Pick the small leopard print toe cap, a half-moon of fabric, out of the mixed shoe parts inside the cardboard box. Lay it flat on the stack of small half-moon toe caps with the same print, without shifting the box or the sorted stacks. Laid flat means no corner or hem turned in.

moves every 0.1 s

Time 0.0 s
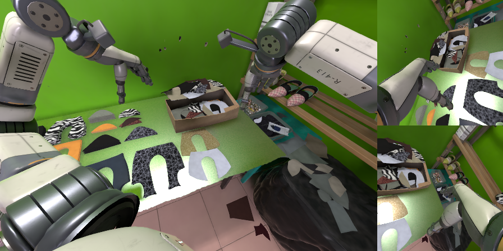C547 R548562338500600499549501587096t515488623i521606624m504606625r487607622l472604602e580530266 L458554338500600501450501413096t515512623i521394624m504394625r487393622l472396602e404552292

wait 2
Li501500500r500511501l500502501
Li502500500m501500500r500542494l502524507
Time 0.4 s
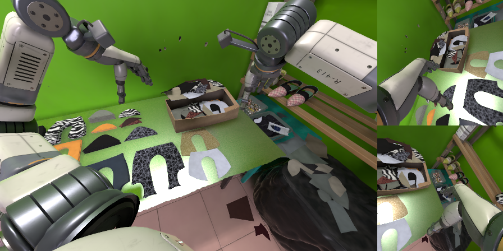C547 R548562338500600499549501587096t515488623i521606624m504606625r487607622l472604602e580530266 L458554338500600501450501413096t515512623i521394624m504394625r487394622l472396602e404552292

Li502500500m502500500r502563467l506554496
Lr503549448l507560468
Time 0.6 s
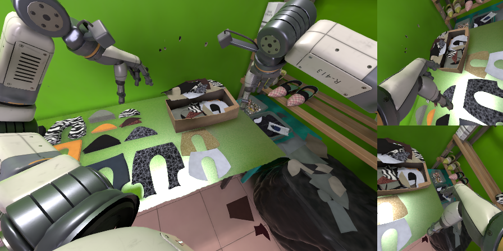C547 R549562338500600499549501587096t515488623i521606624m504606625r487607622l472604602e580530266 L458554338500600501450501413096t515512623i523395624m505394625r487425619l473413608e404552292

Ll505537455
Ll501510466
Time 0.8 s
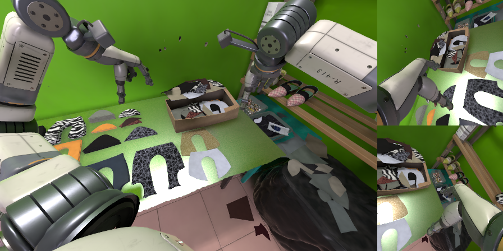C547 R549562338500600499549501587096t515488623i521606624m504606625r487607622l472604602e580530266 L458554338500600501450500413096t515512623i523394624m506394625r490460574l479462576e404552292

hold
Lr500500498l500498495
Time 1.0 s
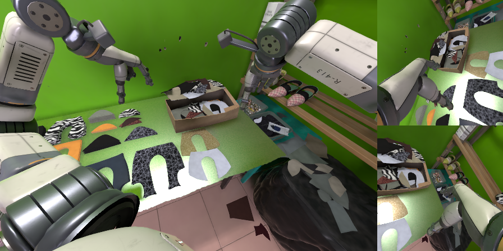C547 R548562338500600499549501587096t515488623i521606624m504606625r487607622l472604602e580530266 L458554338500600501450500413096t515512623i523394624m506394625r490460571l478462564e404552292

Lr500499496l501499497
hold
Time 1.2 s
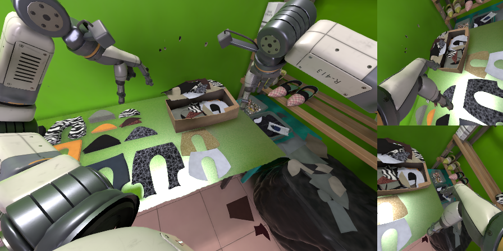C547 R548562338500600499549501587096t515488623i521606624m504606625r487607622l472604602e580530266 L458554338500600501450500413096t515512623i523394624m506394625r490460569l479461561e404552292

Lr500500498l500500499e503503503
Lr500500499
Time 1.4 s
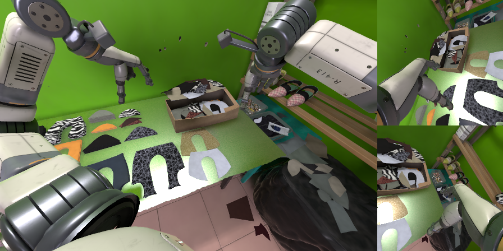C547 R548562338500600499549501587096t515488623i521606624m504606625r487607622l472604602e580530266 L458554338500600500450500413096t515512623i523394624m506394625r490460567l479461560e404552293

Le503504504
hold
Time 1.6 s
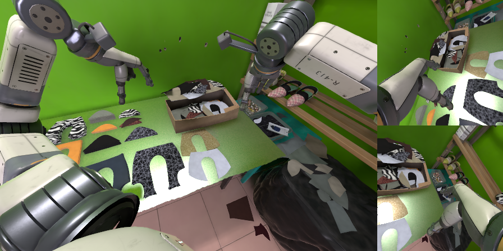C547 R548563338500600499549501587096t515488623i521606624m504606625r487607622l472604602e580531266 L458555338500600500450500413096t515512623i523394624m506394625r490460566l479461560e405554293

Le504506506
hold
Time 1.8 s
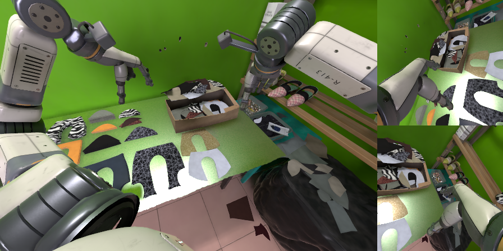C547 R549562338500600499549501587096t515488623i521606624m504606625r487607622l472604602e580531266 L458554338500600500450500413096t515512623i523394624m506394625r490460566l479461560e405555294

Le505505506
Le506506507
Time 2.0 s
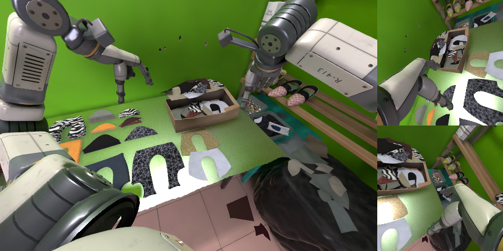C547 R549562338500600499549501587096t515488623i521606624m504606625r487607622l472604602e579530266 L458554338500600500450500413096t515512623i523394624m506394625r490460566l479461560e406555295

L500500500e507508508
Le507508508
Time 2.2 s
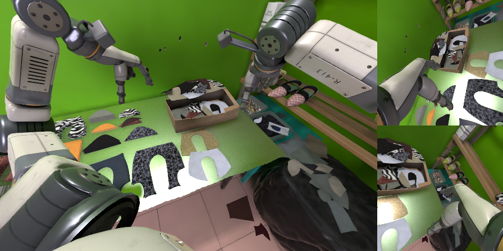C547 R548562338500600499549501587096t515488623i521606624m504606625r487607622l472604602e579530266 L459554338500600501450500413096t515512623i523394624m506394625r490460566l479461560e408557297

L500501501t500495501i500507501m500506500e508507508
L505510506500497500500t500488501i500515501m500512500e503507502
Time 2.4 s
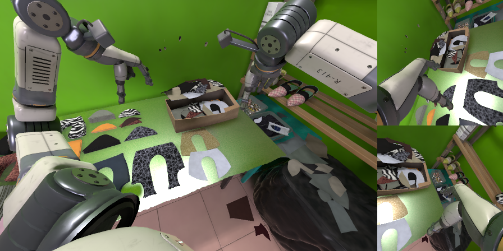C547 R549562338500600499549501587096t515488623i521606624m504606625r487607622l472604602e579530266 L459554338500600500450500413096t515511623i523397625m506395625r490460566l479461560e409559299

L510520511500493499500t500487501i500514501m500512500e498507496
L514530516500489498500t500487500i501511500m500512500e499510496
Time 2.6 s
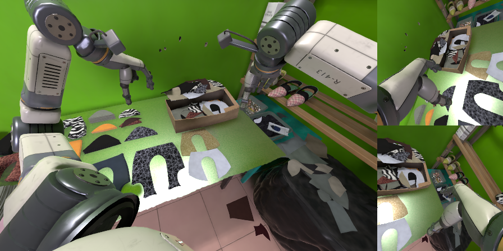C547 R548562338500600499549501587096t515488623i521606624m504606625r487607622l472604602e580531266 L461559340500600500455500411080t515501624i523408626m506405625r490460566l479461560e409560298

L516535519500486498500t500488500i501509500m500512500e501510498
L517537519499484497500t500494500i500503500m500506500e501506499
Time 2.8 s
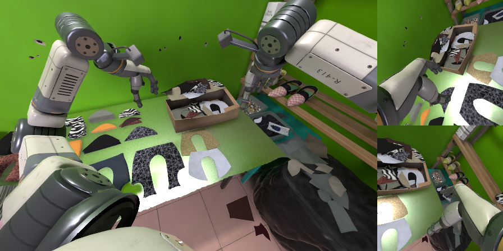C547 R549562338500600499549501587096t515488623i521606624m504606625r487607622l472604602e580530266 L464566345502600500465501406066t515494624i524414626m506412625r490460566l479461560e409562298

L516535518500482497500t500495500i500504500m500505500
L515533517500481497500t500495500m500502500
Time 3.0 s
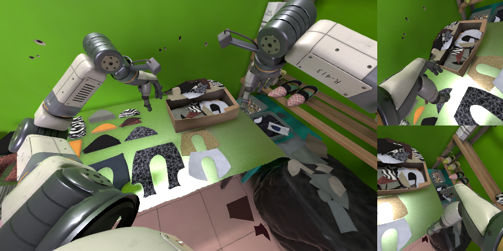C547 R548562338500600499549501587096t515488623i521606624m504606625r487607622l472604602e579530266 L468574348504600500477500403061t515491624i524416626m506415625r490460566l479461560e409562298

L514530517500482497500t501484499i499508500m500507499r500500497l500500498
L514528518500482497500t500495500i500503500m500503500r500500499l500500499
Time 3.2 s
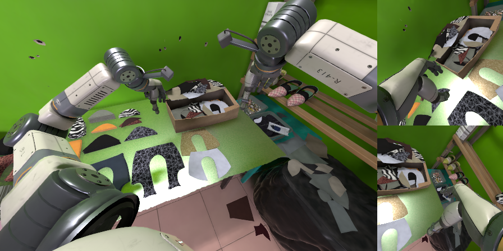C547 R548562338500600499549501587096t515488623i521606624m504606625r487607622l472604602e579530266 L471581352506600500491500400051t515485624i524419626m506418625r490460565l478461559e410560299

L516526520500482497500t500504500i500499500m501500500r500500501l501500500
L518523521500482497500
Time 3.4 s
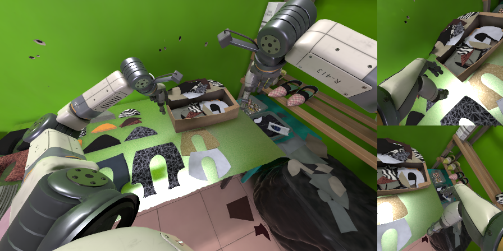C547 R549562338500600499549501587096t515488623i521606624m504606625r487607622l472604602e579530266 L474585355508600501502500400046t516482624i523421626m506420625r490460565l478461559e415566303

L519519522500482497500l500500501
L520515524500482497500m500499500
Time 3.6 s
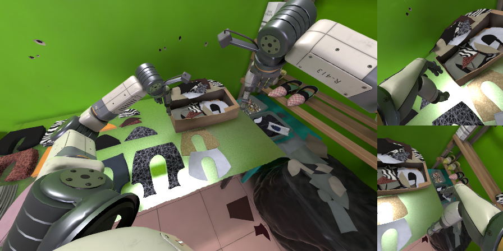C547 R548562338500600499549501587096t515488623i521606624m504606625r487607622l472604602e579530266 L479591361511599502519499402055t515488624i524419626m507418625r490460566l479461559e423572308

L522513526500482498500
L523510528500482498500
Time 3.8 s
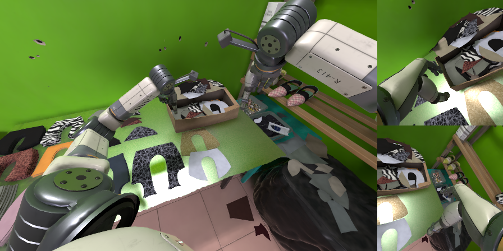C547 R549562338500600499549501587096t515488623i521606624m504606625r487607622l472604602e580530266 L484594367512599502532498405056t515489624i524418626m507418625r490460566l479461560e432575312

L525508530500482497500
L526513531500482497500
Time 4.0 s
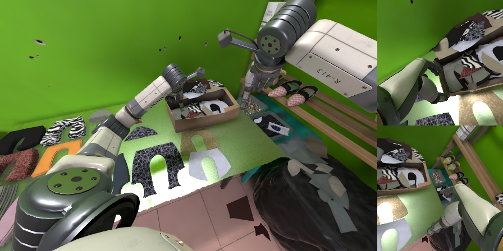C547 R548562338500600499549501587096t515488623i521606624m504606625r487607622l472604602e579530266 L488595372513599503542497409056t515489624i524418626m507418625r490460566l478461560e442577316

L525520529500483498500
L519529523500485498500
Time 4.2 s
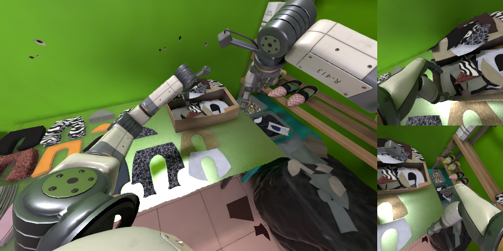C547 R548562338500600499549501587096t515488623i521606624m504606625r487607622l472604602e579530266 L495600380515599505556495417056t515489624i524418626m507417625r490460566l478461560e452577318

L512535516501488498500
L505532508501493498500
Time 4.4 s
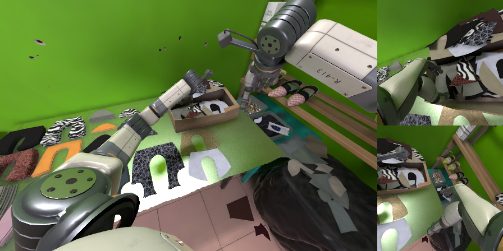C547 R548562338500600499549501587096t515488623i521606624m504606625r487607622l472604602e579530266 L498607384515599506564495423056t515489624i524418626m507417625r490460566l478461560e457579318

L502524502500498499500e500506497
L500513500
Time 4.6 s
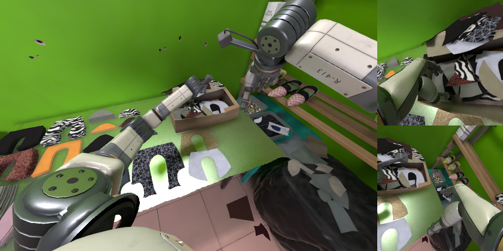C547 R548562338500600499549501587096t515488623i521606624m504606625r487607622l472604602e579530266 L499613384516598507565494424056t515489624i524418626m507417625r490460566l478461560e458581317

hold
hold
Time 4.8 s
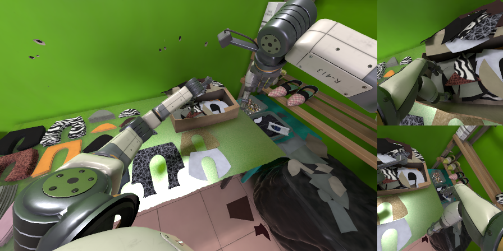C547 R549562338500600499549501587096t515488623i521606624m504606625r487607622l472604602e579530266 L499614384516598507565494424056t515489624i524418626m507417625r490460566l478461560e457581317

hold
L501509504
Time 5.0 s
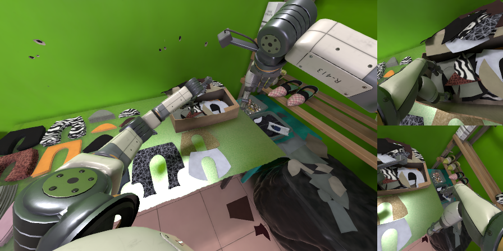C547 R548562338500600499549501587096t515488623i521606624m504606625r487607622l472604602e579530266 L499614385516598507565494424056t515489624i524418626m507417625r490460566l478461560e457581317

L502518509500501500500
L502522510
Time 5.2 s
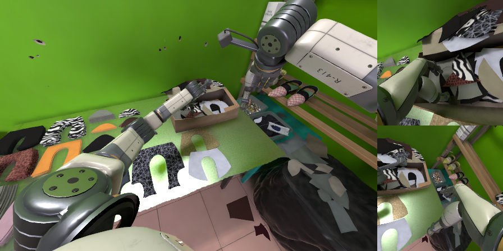C547 R548562338500600499549501587096t515488623i521606624m504606625r487607622l472604602e579530266 L499619387516598506565494424056t515489624i524418626m507417625r490460566l478461560e459581317

L503523510501501500500
L504525509
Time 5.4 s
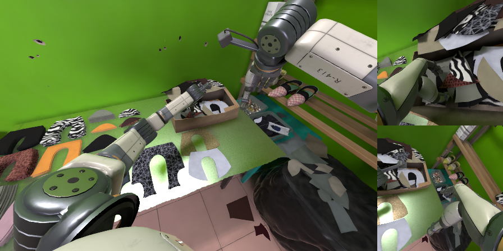C547 R548562338500600499549501587096t515488623i521606624m504606625r487607622l472604602e579530266 L500623388516598507564495423056t515489624i524418626m507417625r490460566l478461560e461582316

L503525507500501500500
L503521505
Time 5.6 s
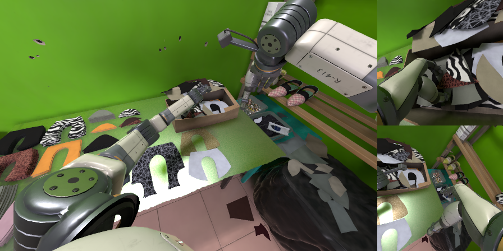C547 R548562338500600499549501587096t515488623i521606624m504606625r487607622l472604602e579530266 L500630390516599506564494423056t515489624i524418626m507417625r490460566l478461560e463583316

L502516503500501500500
L501508502
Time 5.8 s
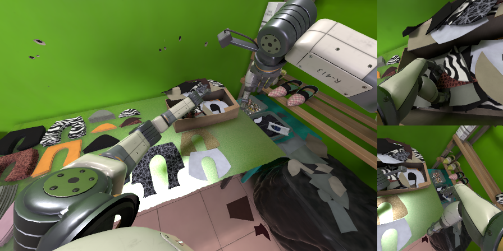C547 R548562338500600499549501587096t515488623i521606624m504606625r487607622l472604602e579530266 L501633391516599506563494423056t515489624i524418626m507418625r490460566l478461560e464583316

hold
L501500500
hold
Li500499499
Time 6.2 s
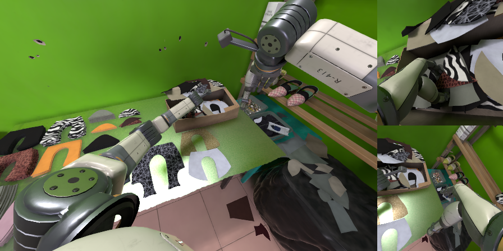C547 R548562338500600499549501587096t515488623i521606624m504606625r487607622l472604602e579530266 L501633391516599506563495423056t515489624i524418625m507418625r490460566l478461560e465584315

hold
Lt500495500i500505500m500505500
L501500499
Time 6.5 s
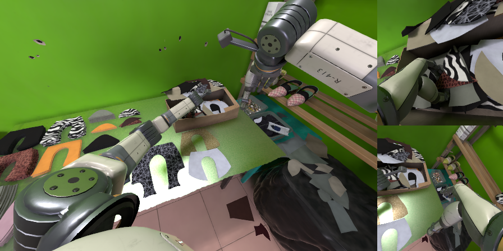C547 R548562338500600499549501587096t515488623i521606624m504606625r487607622l472604602e579530266 L501633391516599506563495423051t515486624i524420625m507420625r490460566l478461560e465584315

L502500498t500495500i500505500m500505500
L502500497t500496500i500505500m500505500
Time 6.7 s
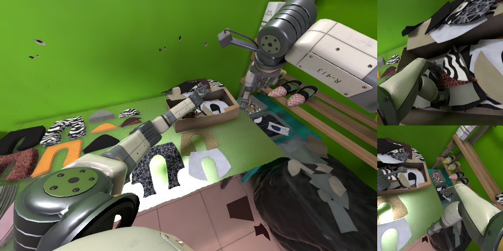C547 R548562338500600499549501587096t515488623i521606624m504606625r487607622l472604602e579530266 L501633390516598506563495423046t515484624i524423625m507423625r490460566l478461560e465584315

L502500497t500496500i500505500m500505500
L501500498t500496500i500505500m500505500
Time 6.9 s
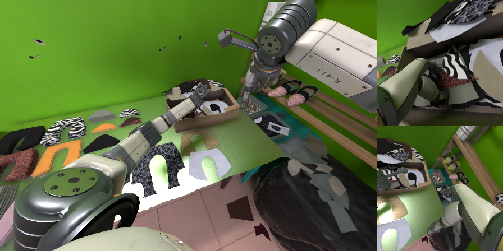C547 R548562338500600499549501587096t515488623i521606624m504606625r487607622l472604602e579530266 L502633390516599506563495423040t516481624i524426625m507426625r490460566l478461560e464584315

L501500498t499496500i500505500m500505500
L502499498t499496500i500505500m500505500
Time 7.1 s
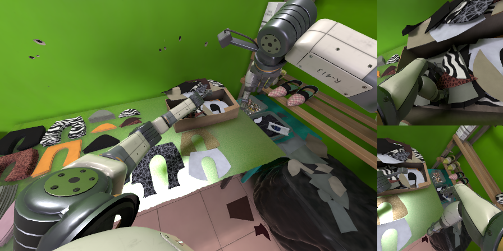C547 R548562338500600499549501587096t515488623i521606624m504606625r487607622l472604602e579530266 L502632389516599506563495423036t515479624i524429625m507429625r490460566l478461560e464584315

L502499498t500496500i500505500m500505500
L502500498t500495500i500505500m500505500
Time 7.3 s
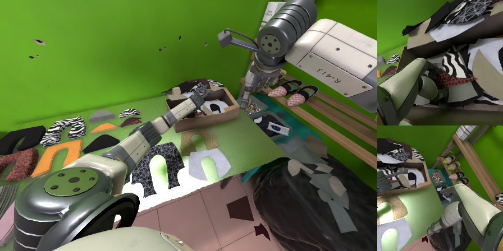C547 R548562338500600499549501587096t515488623i521606624m504606625r487607622l472604602e579530266 L503632389516598506563495423030t515477624i524431625m507432625r490460566l478461560e464584315

Lt500495500i500505500m500505500
L501500499t500495500i500505500m500505500
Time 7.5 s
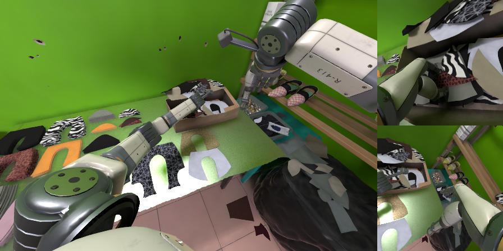C547 R548562338500600499549501587096t515488623i521606624m504606625r487607622l472604602e579530266 L503632389516599506563495423026t515475625i524434626m507435625r490460566l478461560e464584315

Lt500495500i500505500m500505500
Lt500495500i500506500m500505500
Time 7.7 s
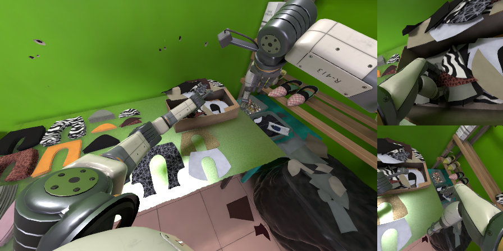C547 R548562338500600499549501587096t515488623i521606624m504606625r487607622l472604602e579530266 L503632389516599506563495423018t515471625i524437626m507439625r490460566l478461560e464584315

Lt500495500i500506500m500505500
Lt500495500i500506500m500505500
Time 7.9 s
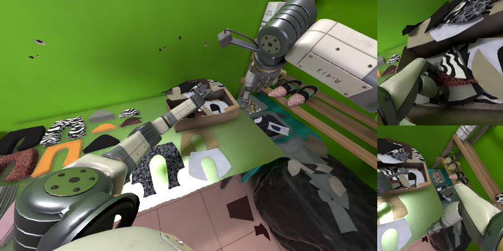C547 R548562338500600499549501587096t515488623i521606624m504606625r487607622l472604602e579530266 L503632388516599506563494423013t515469625i524440626m507441625r490460566l478461560e464584315

Lt500495500i500506500m500505500
Lt500494500i500506500m500505500
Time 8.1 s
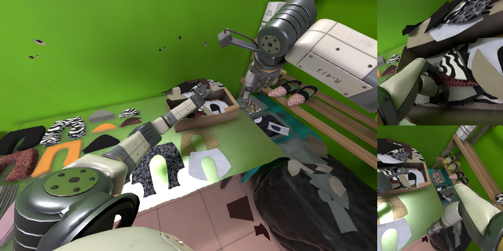C547 R548562338500600499549501587096t515488623i521606624m504606625r487607622l472604602e579530266 L503632388516599506563494423006t515466625i524445626m507445625r490460566l478461560e464584315

Lt500494500i500507500m500505500
Lt500494500i500507499m500505500
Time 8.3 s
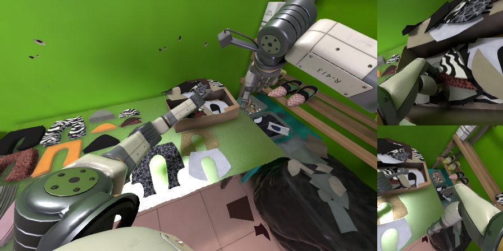C547 R548562338500600499549501587096t515488623i521606624m504606625r487607622l472604602e579530266 L503632388516599506563494423001t515463625i524448626m507447626r490460566l478461560e464584315

Lt500493499i500506498m500506499
Lt500491499m500506499
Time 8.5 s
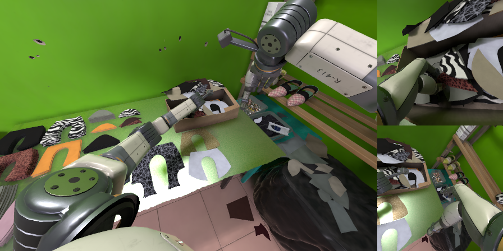C547 R548562338500600499549501587096t515488623i521606624m504606625r487607622l472604602e579530266 L503632388516599506563494423000t515463626i525449626m507448627r490460566l478461560e464584315

L499498499t500491498i498504499m499504498r500500499l500500499
L499493498t500490497i498504499m499505497r500500497l501500498
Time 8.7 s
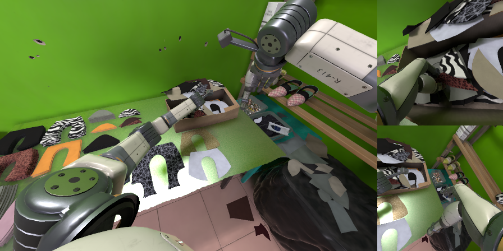C547 R548562338500600499549501587096t515488623i521606624m504606625r487607622l472604602e579530266 L503631388516599506563494423000t515463626i525449626m507448627r490460566l478461559e464584315

L497487495l501500497
L495483493t501490497i498505498r500500497
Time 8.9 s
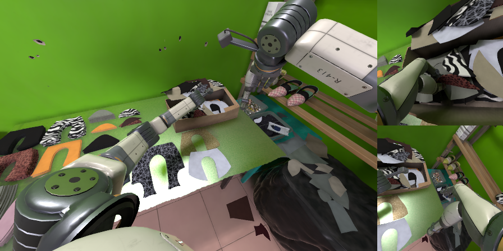C547 R548562338500600499549501587096t515488623i521606624m504606625r487607622l472604602e579530266 L502628387516598506563495423000t515463626i524450626m507448627r490460564l479461557e463584315

L494479493r500500497l500499498
L495475494r500499498
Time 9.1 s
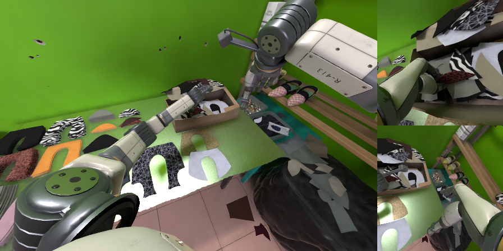C547 R548562338500600499549501587096t515488623i521606624m504606625r487607622l472604602e579530266 L501625386516598506563495423000t515463626i524450626m507448627r490460562l479461556e460584315

L496472495l500499499e491490505
L497470497l500500499
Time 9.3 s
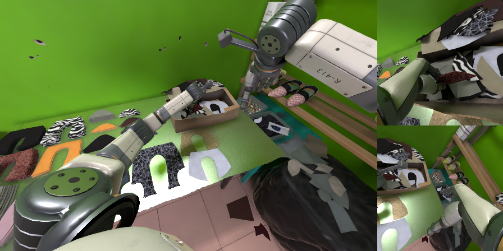C547 R548562338500600499549501587096t515488623i521606624m504606625r487607622l472604602e579530266 L500617385516598507563495423000t515463626i524450626m507448627r490459561l479460556e458582316

L499472499500500500500r499500499
L500476500
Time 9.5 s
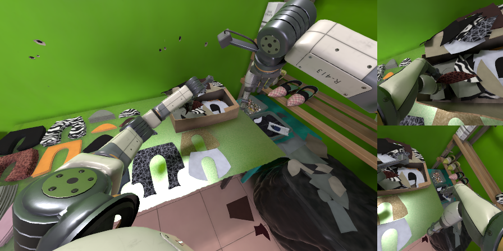C547 R548562338500600499549501587096t515488623i521606624m504606625r487607622l472604602e579530266 L500611384516598507563495423000t515463626i524450626m507448627r490459561l479460555e458580317

L500483500
hold
